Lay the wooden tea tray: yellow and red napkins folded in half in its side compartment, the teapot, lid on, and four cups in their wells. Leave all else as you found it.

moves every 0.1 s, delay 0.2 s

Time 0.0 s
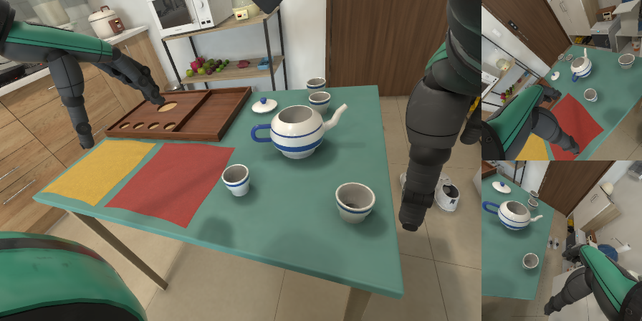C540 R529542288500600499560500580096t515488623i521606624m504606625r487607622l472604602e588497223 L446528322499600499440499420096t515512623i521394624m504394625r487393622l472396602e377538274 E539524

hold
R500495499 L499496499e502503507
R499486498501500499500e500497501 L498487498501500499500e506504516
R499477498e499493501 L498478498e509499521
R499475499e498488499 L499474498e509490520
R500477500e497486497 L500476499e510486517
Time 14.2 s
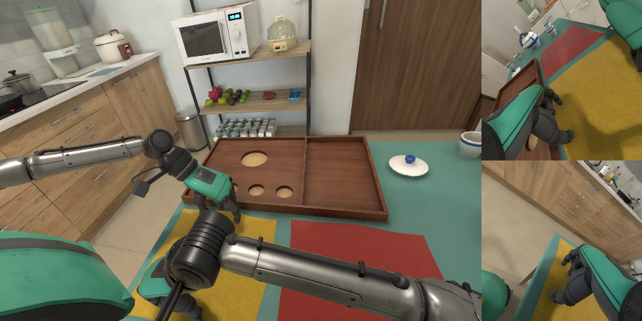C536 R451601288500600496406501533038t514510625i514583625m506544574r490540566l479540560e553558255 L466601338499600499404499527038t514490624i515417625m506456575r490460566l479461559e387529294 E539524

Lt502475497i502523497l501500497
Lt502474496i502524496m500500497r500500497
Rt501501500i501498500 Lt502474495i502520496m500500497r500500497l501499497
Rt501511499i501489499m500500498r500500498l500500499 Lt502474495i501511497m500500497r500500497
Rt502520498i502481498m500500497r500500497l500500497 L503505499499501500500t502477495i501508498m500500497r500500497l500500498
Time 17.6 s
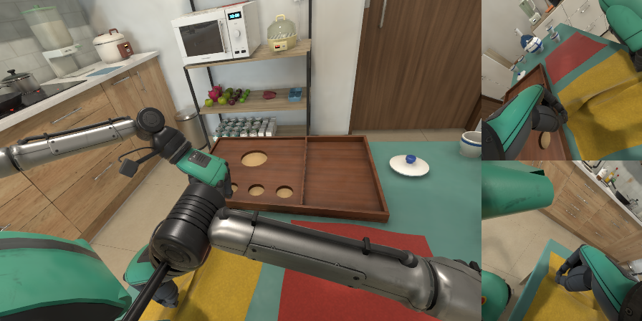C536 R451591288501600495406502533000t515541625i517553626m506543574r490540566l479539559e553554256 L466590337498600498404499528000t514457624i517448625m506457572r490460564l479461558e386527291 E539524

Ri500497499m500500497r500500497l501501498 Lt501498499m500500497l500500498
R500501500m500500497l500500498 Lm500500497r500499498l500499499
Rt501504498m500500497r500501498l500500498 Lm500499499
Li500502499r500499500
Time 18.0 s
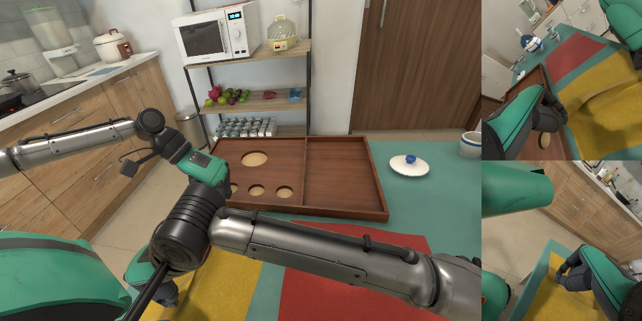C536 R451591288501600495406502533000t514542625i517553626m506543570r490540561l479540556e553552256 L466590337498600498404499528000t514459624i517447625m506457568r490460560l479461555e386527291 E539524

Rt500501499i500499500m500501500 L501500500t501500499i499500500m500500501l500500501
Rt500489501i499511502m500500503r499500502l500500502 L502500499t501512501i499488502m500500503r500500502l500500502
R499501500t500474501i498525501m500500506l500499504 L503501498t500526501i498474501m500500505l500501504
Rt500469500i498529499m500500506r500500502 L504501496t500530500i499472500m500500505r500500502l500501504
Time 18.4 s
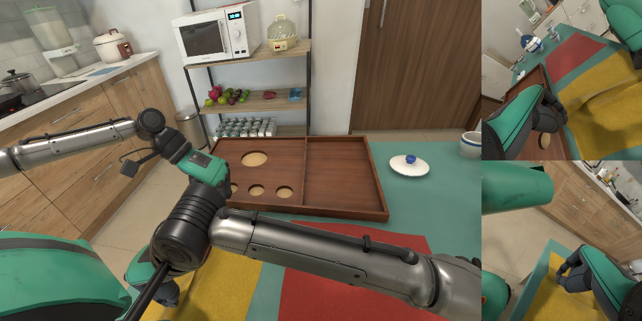C536 R451591288501600495406502533000t514541624i517554626m506544568r491541560l479540554e553553256 L466590337498600498404499528000t514459623i517446625m506456568r490459560l479460555e386527291 E539524

R499501499i499521498m500500502r500500502l500500503 L505502496i499480499m500501503r500500502l500501503
R500501499m500500501r500500502l500500502 L506502496t500510499m500500502
R500502499t501497500r500500502 L506502496t500503500r500500502
Rr500500502 L505501496r500500502
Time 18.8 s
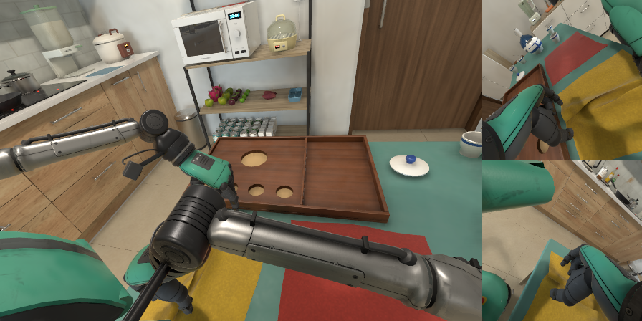C536 R451591288501600495406502533037t514511624i515583626m506544573r490541563l479539558e553553256 L468591336498600498404499528037t515489624i515417626m506457573r490459563l478461559e386527292 E539524

R499501499 L504501497
Rt500501500i500499500 L503501497i500501500r500500502
L503501498t500499500r500501501
R500500500
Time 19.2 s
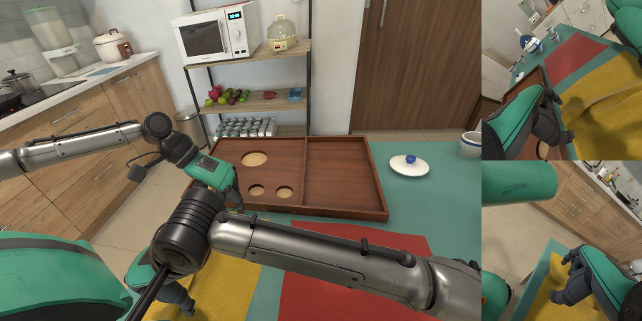C536 R451592288501600495406502533039t515510625i515584625m506543574r490541565l478539560e553553256 L470592335498600498404499528039t515490624i515416626m506456574r490459565l478461559e386528292 E539524

hold
hold
R500509500 L499509500
R500518500 L500518500
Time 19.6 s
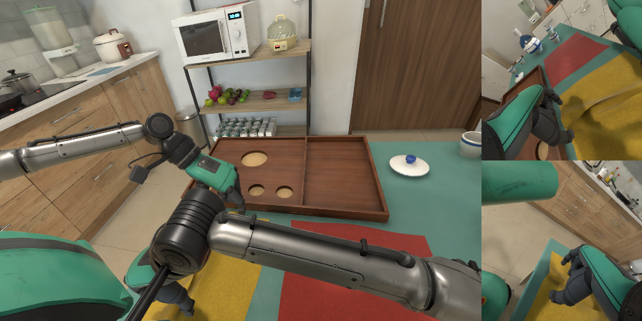C536 R451592288501600495406502533038t515510625i515583625m506543574r490541565l478539560e553553256 L470592334498600498404499528038t515490624i515417626m506456574r490460566l478461559e386528293 E539524

R500521500 L500520500
R500518500 L500517500
R501515500 L500514499
R501511500 L500511499
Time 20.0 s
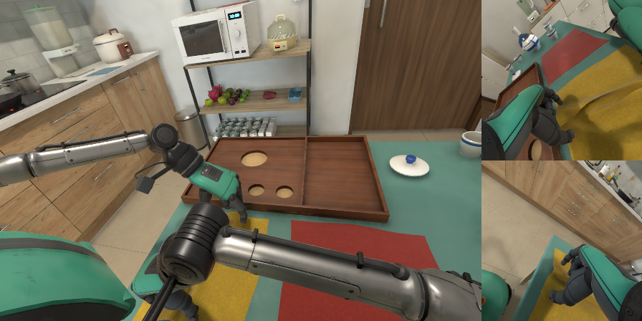C536 R450599288501600495406502533038t515510625i515583625m506543574r490541565l478539560e553556255 L470599334498600498404499528038t515490624i515417626m506456574r490460566l478461559e387528294 E539524

R501507500 L500506500
Li500499500
hold
R501506500 Li500498500
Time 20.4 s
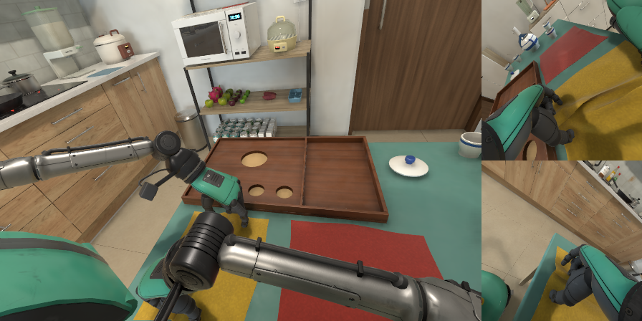C536 R450602288500600495406501533038t514510624i515583625m506543574r490541565l478539560e553558255 L470601335499600499404500528038t515490624i515418625m506456574r490460566l478461559e388529295 E539524

Rt501497500i501504500 Lt500502501i500495500
Rt501490500i501511500 Lt500509501i500489500
R501506500500499499500t501482499i501519499 Lt501516500i501481499
Rt501474497i501526497 Lt500525497i501473496
R499506500499500499500t501478496i502528495 Lt501530494i502473494
R497506501t500493499i502524494 Lt501527492i500492498
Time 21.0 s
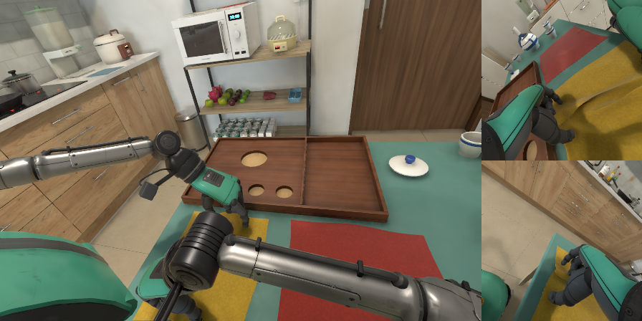C536 R450601288500600496406501533046t515503625i515584626m506543574r490541565l478539560e553558255 L470601335499600499404499528042t515491625i515412626m506456574r490460566l478461559e387529295 E539524

R497504501t500502501i502513495 Lt502516494i500503502
Rt499506502i501505498 Lt501505497i499508503
Rt499508502i500499500 Lt499493504i499509504
R500501500500500500500t499508503i500495502 Lt499489505i499509503
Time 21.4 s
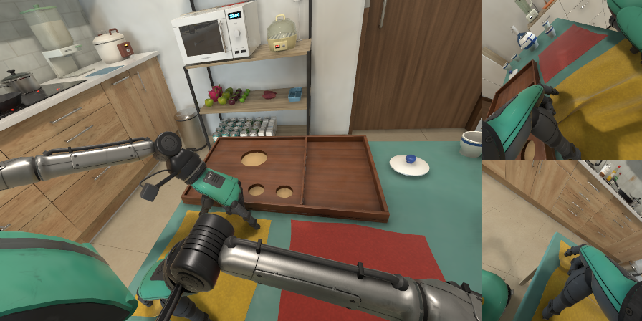C536 R451602288500600495406502533080t516482621i517611621m506543574r490541565l478539560e553558254 L470602334498600498404499528085t516521619i516388621m506456574r490460566l478461559e388529295 E539524

Rt499509503i499491504 Lt499490504i500509503
Ri499489504 Li500508503
Rt500509503i499487504 Lt500492503
Ri499487504 Lt500488503i500508502m500500497r500500498l501500498
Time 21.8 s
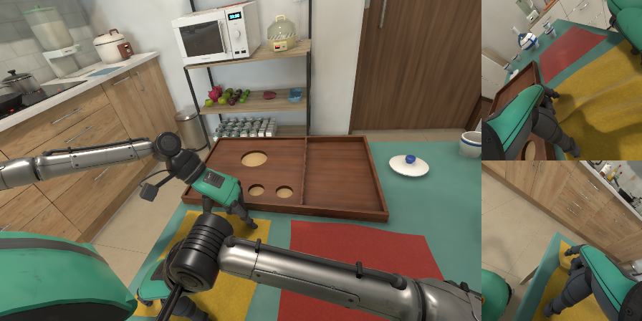C536 R451602288500600495406502533076t515485622i517610622m506543574r490541565l478539560e553558255 L470602334499600498404499528074t515515622i515396624m506456574r490460566l478461559e388529295 E539524

Rt500508502i499487503 Lt500489503i500507502r500500497
Ri500487503 Lt500492502i500506501m500500497l501500497
Ri500487503 Li500505501m500500497r500499498
Rt501506502 Lm500500498l500499499
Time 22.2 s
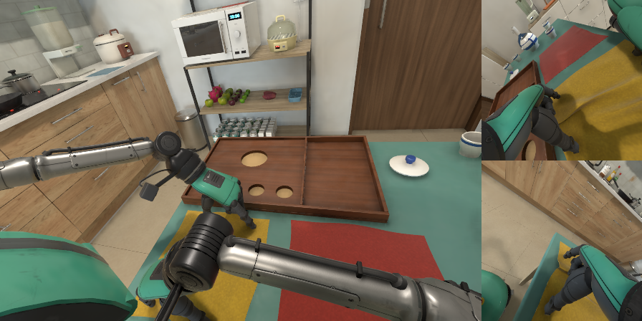C536 R450602288500600495405501533070t514489623i515604624m506543574r490541565l478539560e553558255 L470602334499600499404499528068t515510624i515398625m506456572r490460564l479461558e388529295 E539524

Lm500501500
Lm500500501r499500500l500500501
Rt501505501 Li500504501m500500502r499500501
Rt501504501 Lt500496501
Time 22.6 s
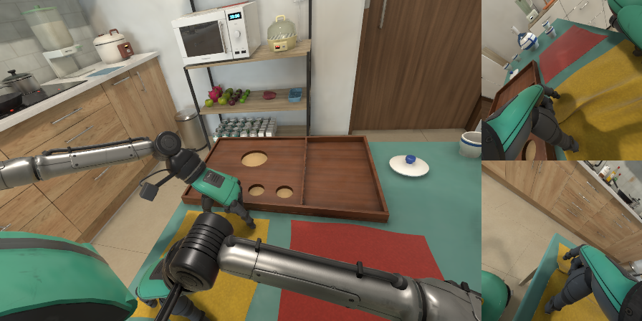C536 R450602288499600495405501533067t514490624i515600625m506543574r490541565l478539560e553558255 L470602334498600499404499528067t515509624i515398624m506456570r491459562l479460556e388529295 E539524

Lr500500501l500500501
Rt502504501 Lm500500501r500500501
Ll500500501
Rt502503501 Lr500500501
Lm500500501
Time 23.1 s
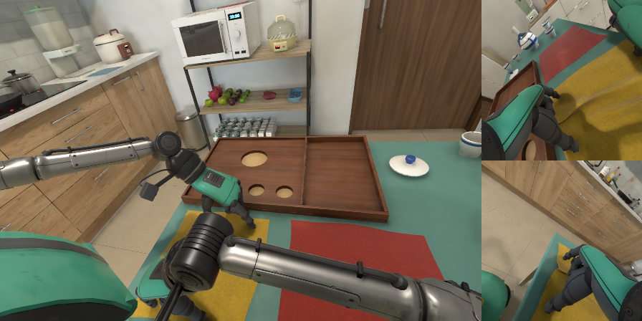C536 R450602288499600495405501533066t515490623i515599625m506543574r490541565l478539560e553558255 L470602334498600499404499528067t515509624i515397624m506456572r490460564l478460558e388529295 E539524

Ri501491502
hold
Rt502503500
Rt502502500
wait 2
Rt501503501
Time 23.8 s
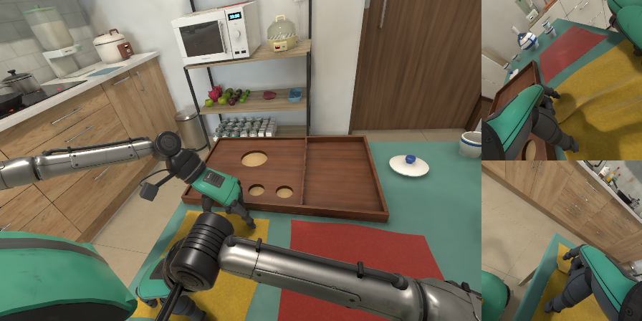C536 R450602288499600495405500533066t516490623i516599626m506543574r490541565l478539560e553558255 L470602334498600499404499528067t515509624i515397624m506456573r490460565l478460558e388529295 E539524

hold
Ri500491502
Rt501503500
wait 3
Ri500492501
hold
R502504500500500501500e502508497 L500502500501500503500
R503502499501500504500e506515493 L500501500502500506500
R503501499502500506500t500501500e510516491 L501500499502500508500
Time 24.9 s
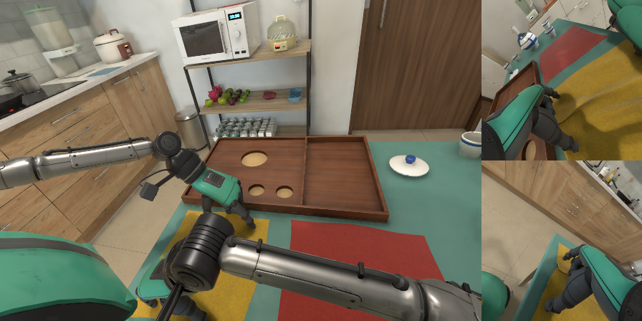C536 R450602288499600495405500533064t516492623i515599625m506543574r490541565l478539560e553558255 L470602334498600499404499528067t515509624i515397624m506456573r490460565l478460558e388529295 E539524

R503501500503500507500i501498501 L502500499502500509500t500503499i500500501m500500501r500500502l500500501
R505502499502500506500i500510498 L503501499502500507500t500506499i501498500
R509503498i500512498 L505503499m500500501r500500501
R511504498t500500501i500511498 L507504498i501496499
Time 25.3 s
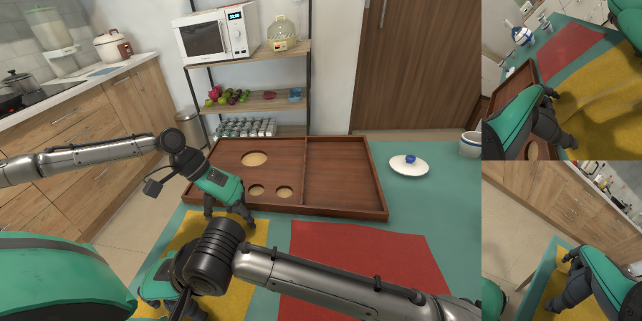C536 R451601288492600498406493532060t516493623i515592627m506543574r490541565l478539560e556563252 L471600334490599501404490528064t515506625i514398624m506456573r490460565l478460558e388530296 E539524

R513505498i500505499 L509504497i501494498
R514505498 L510504497i501491497
R514506498t500490498 L511505497i501488496
R514506498 L510504497i500488496
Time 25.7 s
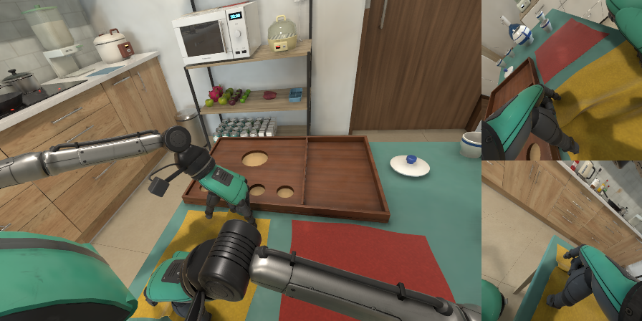C536 R454600287489599499406490532056t516502625i516604624m506543574r490541565l478539560e561564250 L473600334488599502405488527067t515511623i515403626m506456574r490460566l478460559e390530298 E539524

R514506498 L510505497i500486495
R511506498t500486499 L508504497i500486494
R507506499
R505506500 L502503500500500502500i500492496
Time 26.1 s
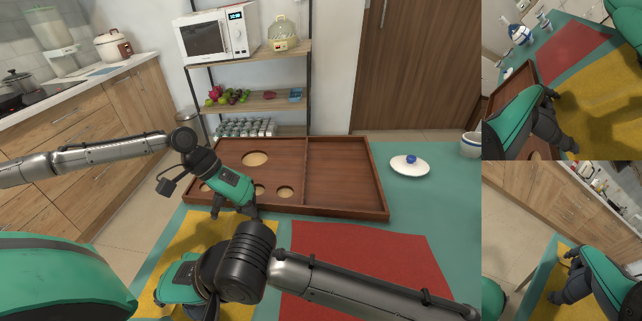C536 R458600286489599499406490532052t517507625i515605624m506543574r490541565l478539560e564564249 L476600333488599502405488528069t515511623i516398625m506456574r490460566l478460559e391532300 E539524

Rt499485498 L501503500
Rt499484497 Li500493497
hold
hold
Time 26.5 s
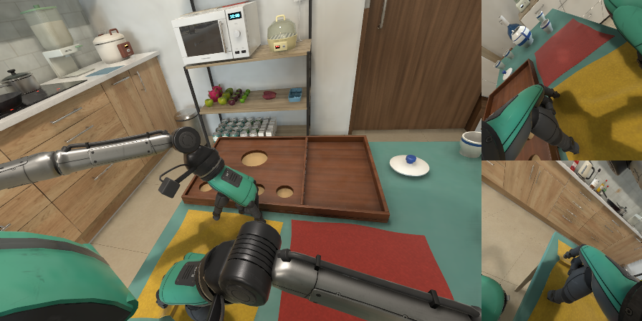C536 R459600286489599499406490532051t517508626i515605624m506543574r490541565l478539560e565564248 L477600333487599502405487528071t515511623i515394624m506456574r490460566l478460559e392532300 E539524

hold
Li500494497
hold
Li500495498
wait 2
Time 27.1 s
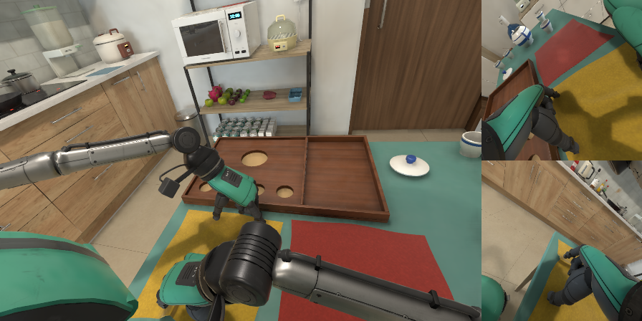C536 R459600286489599499406490532052t517507625i515605624m506543574r490541565l478539560e565564248 L477600333487599502405487528071t515511623i515394624m506456574r490460566l478460559e392532300 E539524

hold
Li499496498
R505505500
R507505499 Li499497498
R509504499 L501502500
R509503499t500487498
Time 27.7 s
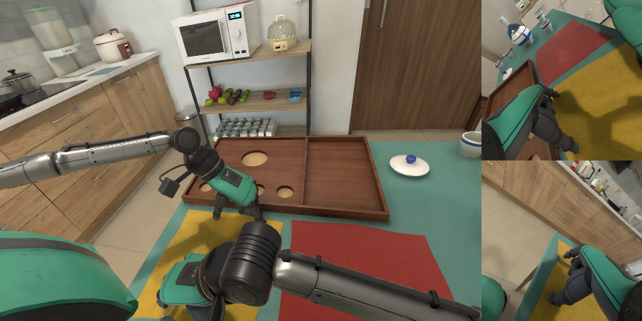C536 R459600286489599499406490532053t517506625i515605624m506543574r490541565l478539560e565564248 L477600333487599502405487528071t515511623i515394624m506456574r490460566l478460559e392532300 E539524

R509503499
R509502498 L500501501i500496498
R507502498t500493499
hold
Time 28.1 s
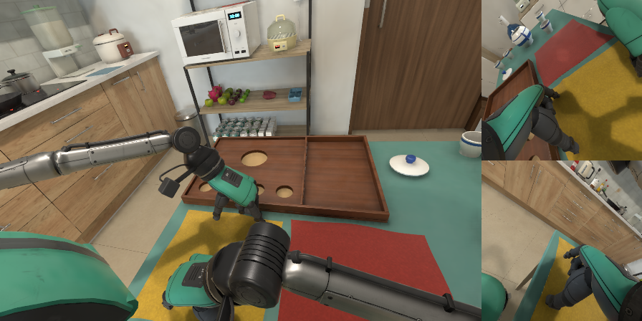C536 R461600285489599499406490532059t518500624i515605624m506543574r490541565l478539560e567564247 L477600332487599502405487528071t515511623i515395624m506456574r490460566l478460559e391532300 E539524

R502502500 L500501500
hold
Rt501495499
hold
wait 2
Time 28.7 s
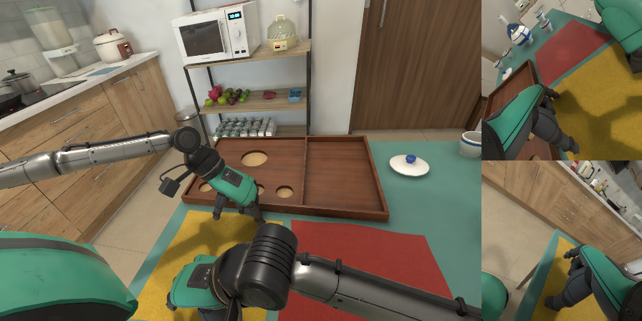C536 R463600284489599498406490532062t519497624i515605624m506543574r490541565l478539560e568564246 L477600332487599502405487528071t515511623i515395624m506456574r490460566l478460559e391532300 E539524

R500492500 L499492501
R498484500500500499500 L496484502500500500500
R490482501499500497500t498496500 L488482504499500496500i500497499
R482486503498500494500t497496501 L480486506498500493500i500499500
R478491503497500492500t497497501 L476490508498499493500
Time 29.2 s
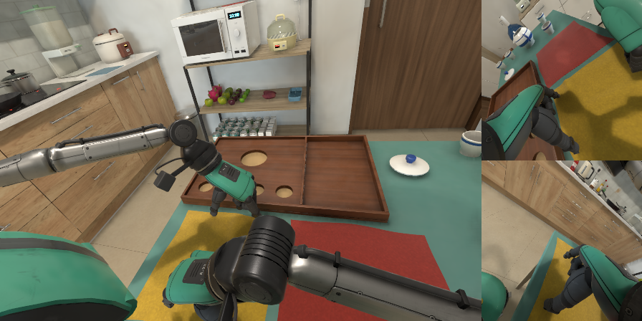C536 R462596284490600498406491532066t519493623i515605624m506543574r490541565l478539560e568563247 L476596333488599502405488528071t515511623i515395624m506456574r490460566l478460559e390531299 E539524

R481494503498500493500t498498500 L479494507498500494500i500501500
R490497502499500496500 L488497504498500496500
hold
hold
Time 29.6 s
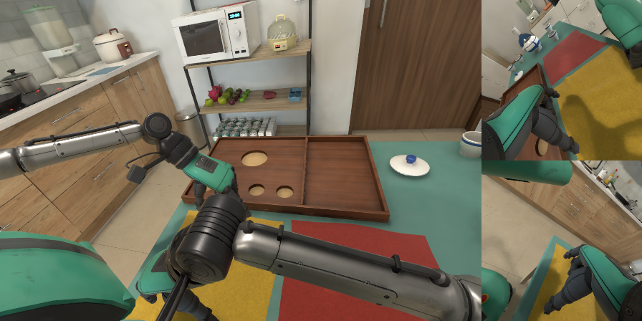C536 R455593286500600495405502532070t516489623i515605624m506543574r490541565l478539560e558557253 L468592335498600499404498528071t515511623i515395624m506456574r490460566l478460559e387527292 E539524

hold
R499500499
hold
hold
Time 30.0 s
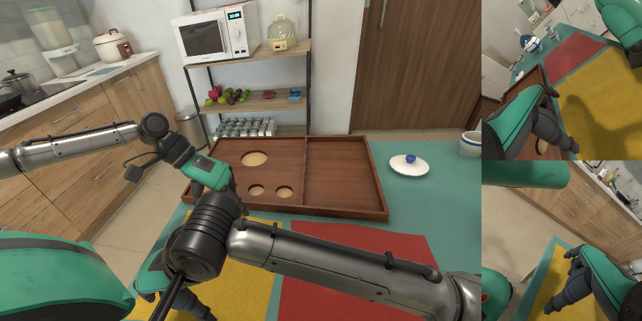C536 R455593286500600495405502533071t515488623i515605624m506543574r490541565l478539560e556557254 L467592335498600498404499528071t515511623i515395624m506456574r490460566l478460559e386527291 E539524

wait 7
R501501501t500505501i500495501 L501502500t500494501i500506502
R501503501t500511501i500489501 L501504500t500489501i500513502
R501506501t500515501i500485501 L502506501t500485501i500517502
R501507501t499512500i499487500 L502507501t500487500i500512500
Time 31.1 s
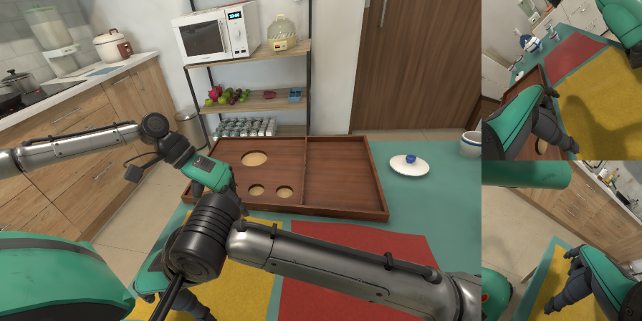C536 R455593286500600495405502532069t515490624i516603624m506543574r490541565l478539560e557557254 L468592335498600498404499528069t515510624i515396624m506456574r490460566l478460559e386527292 E539524

R501508501t500510500i500495500 L503507501t500498500i500499500
R501508501t500505500i500495500 L503507501t500488500i500510500m500500499r500500499
R501507502t500504500i500496500 L502507501t500496500i500502500m500500501r500500501
R501506502t500511500i500488500m500500498r500500498l501500498 L502507500t500496500r500500501
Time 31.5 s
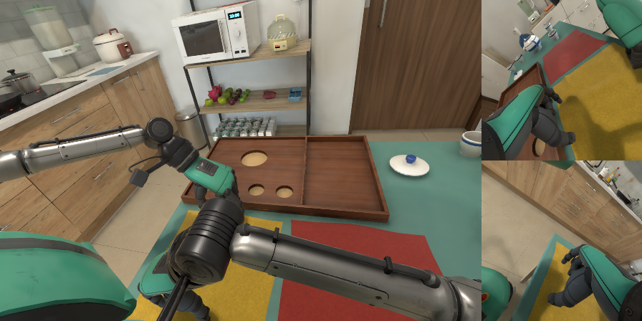C536 R455596286500600495405502532045t515506624i515587625m506543574r490541565l478539560e557558253 L468595336498600498404499528046t515495624i515411626m506456574r490460566l478460559e387528293 E539524

Rt500502500i500497500m500500501r500500501l501500500 Lt500497500i500503500m500500501r500500501
Rt500499500i500502500m500500501 Lt500501500i500501500
Rl500500501
hold
